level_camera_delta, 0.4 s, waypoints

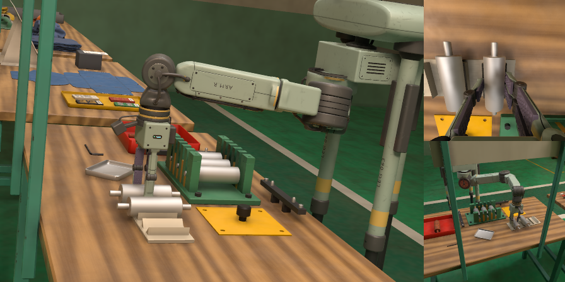R -84 432 1419, 0 100 0, -33 0 94, 39. Base. Camera 474, 3 22 98, 99 -13 0

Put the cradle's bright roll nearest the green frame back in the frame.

R502448503500500500490 B500500500
